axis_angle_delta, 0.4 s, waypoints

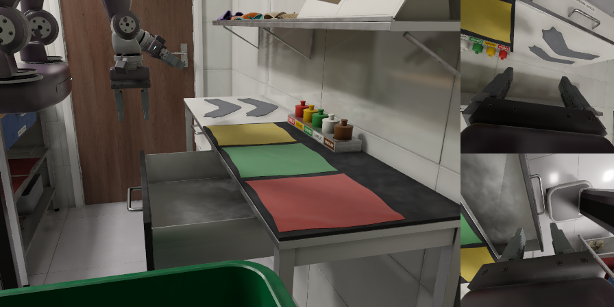R 320 -156 980, 1 0 -100, -100 0 -1, 52. L 479 280 1066, 80 17 -57, -21 98 0, 94. Base. Camera 330 -1202 1208, 22 93 -31, 97 -23 0

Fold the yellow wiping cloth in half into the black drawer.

right position: 0.5 0.2 -0.1; rotation: -0.32 0.95 0.00 0.3
left position: 0.5 0.2 -0.3; rotation: -0.31 0.95 -0.01 0.3
base: 7.8 2.5 -0.3
